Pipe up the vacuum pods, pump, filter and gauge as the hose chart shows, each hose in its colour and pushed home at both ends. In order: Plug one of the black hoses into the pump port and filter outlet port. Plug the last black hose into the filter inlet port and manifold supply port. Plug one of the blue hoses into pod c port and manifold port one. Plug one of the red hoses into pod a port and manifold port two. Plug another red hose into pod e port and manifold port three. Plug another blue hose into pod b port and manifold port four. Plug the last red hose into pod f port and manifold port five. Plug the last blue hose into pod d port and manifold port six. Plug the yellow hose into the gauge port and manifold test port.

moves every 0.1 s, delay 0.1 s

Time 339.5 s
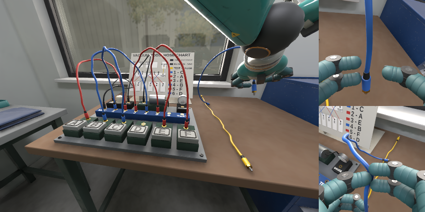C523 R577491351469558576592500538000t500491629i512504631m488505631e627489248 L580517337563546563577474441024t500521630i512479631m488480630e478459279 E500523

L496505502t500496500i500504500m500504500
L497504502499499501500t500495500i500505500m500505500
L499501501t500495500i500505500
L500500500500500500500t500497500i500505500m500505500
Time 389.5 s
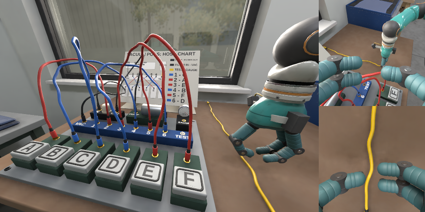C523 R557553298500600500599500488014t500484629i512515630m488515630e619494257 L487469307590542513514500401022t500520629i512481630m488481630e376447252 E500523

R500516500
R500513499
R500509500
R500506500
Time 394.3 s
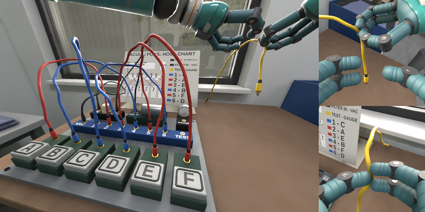C523 R577488340477558578596500529000t500491630i512506631m488505631e635469236 L558490330593536497507472404025t500522629i512480631m488480630e441468289 E500523

L510547500
L505529500
hold
R500500500
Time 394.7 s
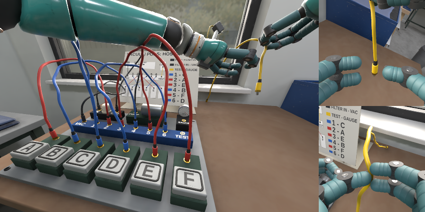C523 R577488340476558578596500529000t500491630i512506631m488505631e635469236 L562505330593536496506473404025t500522629i512480631m488480630e446480288 E500523

hold
hold
hold
hold
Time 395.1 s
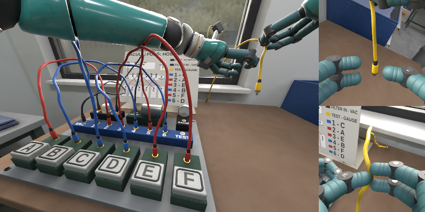C523 R577488340476558578596500529000t500491630i512506631m488505631e635469236 L561505330593536496506473404025t500522629i512480631m488480630e446480288 E500523

R500501500 L500499500
hold
hold
hold
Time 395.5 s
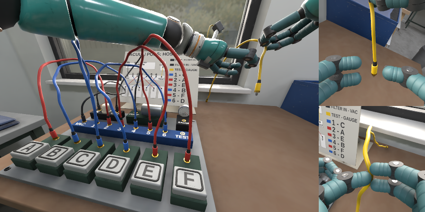C523 R577488340476558578596500529000t500491630i512506631m488505631e635469236 L561505330593536496506473404025t500522629i512480631m488480630e446480288 E500523

hold
hold
hold
hold
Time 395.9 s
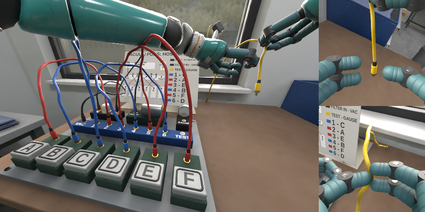C523 R577488340476558578596500529000t500491630i512506631m488505631e635469236 L561505330593536496506473404025t500522629i512480631m488480630e446480288 E500523

hold
L501501499
L507508497499504498500
L514515494499507496500
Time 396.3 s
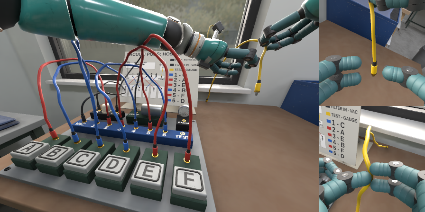C523 R577488340476558578596500529000t500491630i512506631m488505631e635469236 L562505330593536495506473404025t500522629i512480631m488480630e446480288 E500523

L517518493499507496500
L516514495499505497500
L514510496499503498500
L513507497500502499500
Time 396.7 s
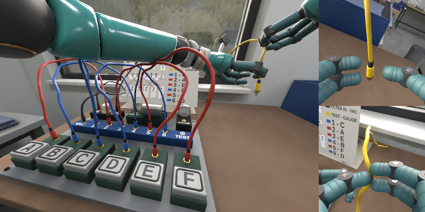C523 R577488340476558578596500529000t500491630i512506631m488505631e635469236 L569512327594531486495471405025t500522629i512480631m488480630e457487285 E500523

L512505498
L511504498
L507502499
hold
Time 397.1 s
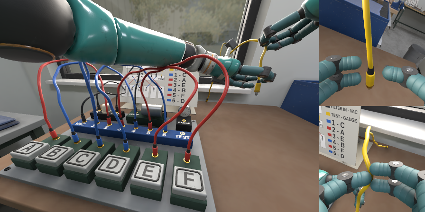C523 R577488340476558578596500529000t500491630i512506631m488505631e635469236 L574514326594530484494471405025t500522629i512480631m488480630e465488283 E500523

hold
hold
hold
hold
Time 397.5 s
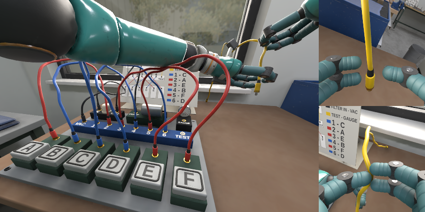C523 R577488340476558578596500529000t500491630i512506631m488505631e635469236 L574514326594530485494471405025t500522629i512480631m488480630e465488283 E500523

hold
L500500501t500495500i500504500m500504500
Lt500494500i500505500m500505500
Li500505500m500505500
Lt500497500i500505500m500505500
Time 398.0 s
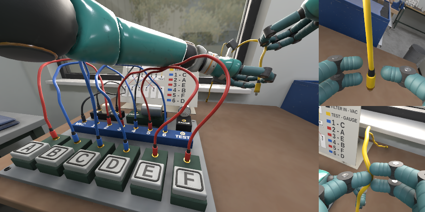C523 R577488340476558578596500529000t500491630i512506631m488505631e635469236 L574514326594530485494471405019t500518629i512482631m488482630e466488283 E500523

Lt500498500i500505500m500505500
Lt500497500i500505500m500505500
Lt500497500i500505500m500505500
Lt500496500i500505500m500505500
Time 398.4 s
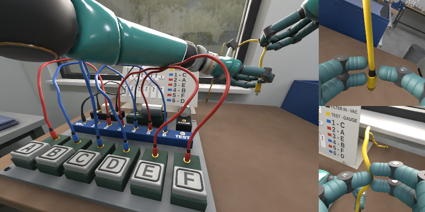C523 R577488340476558578596500529000t500491630i512505631m488505631e635469236 L574514326594530485494471405010t500515630i512488631m488488631e466488283 E500523

Lt500496500i500505500m500505500
Lt500501500i500505500m500500499
Li500506499m500499499
Li500507499
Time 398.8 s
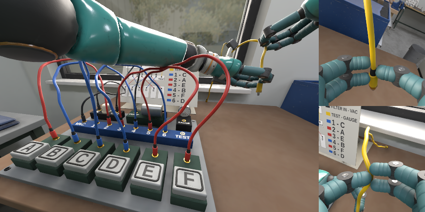C523 R577488340476558578596500529000t500491630i512505631m488505631e635469236 L574514326594530485494471405005t500513631i512491632m488491631e466488283 E500523

Lt500500499i500507499
Lt500497499i500502499
L500500500t500495497i500502497m500502499
Lt500493497i500503497m500503499
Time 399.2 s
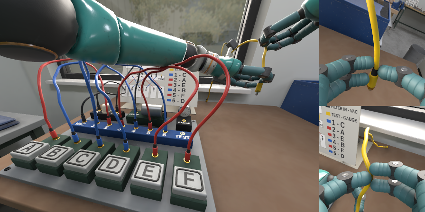C523 R577488340476558578596500529000t500491630i512505631m488505631e635469236 L574514326594530485494471405006t500516631i512495632m488490630e466488283 E500523

hold
hold
hold
hold
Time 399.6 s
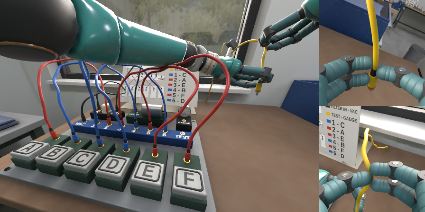C523 R577488340476558578596500529000t500491630i512505631m488505631e635469236 L574514326594530485494471405004t500514630i512494631m488490630e466488283 E500523

Rt500504496i500498497m500497497 Lt500492495i500507496m500505497
Rt500497499i500506499m500506499 Lt500489493i500510494m500508496
Rt500489500i500513500m500513500 Lt500488493
Rt500488501i500514501m500515501 Lm500508496
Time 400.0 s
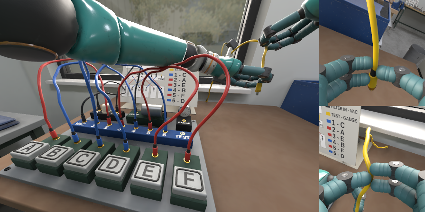C523 R577488340476558578596500529000t500490629i512506630m488506630e635469236 L574514326594530485494471405003t500513630i512494631m488491630e466488283 E500523

Li500510494
hold
Rm500502500
hold
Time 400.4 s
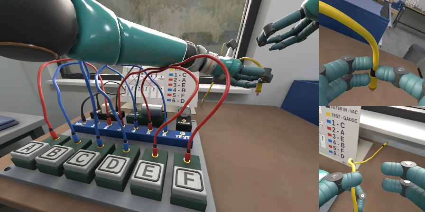C523 R577488340476558578596500529024t500479630i512519631m488520631e635469236 L574514326594530485494471405003t500512630i512494631m488491630e466488283 E500523

hold
hold
hold
Lm500508495
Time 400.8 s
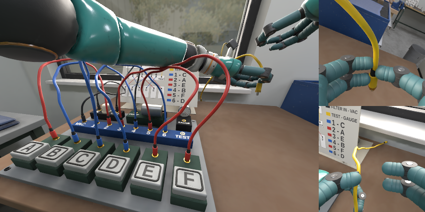C523 R577488340476558578596500529025t500478630i512520631m488521631e635469236 L574514326594530485494471405003t500512630i512494631m488491630e466488283 E500523

R505497492501499500500
R512493482501497500500
R517497481502494500500
R519507487503492501500
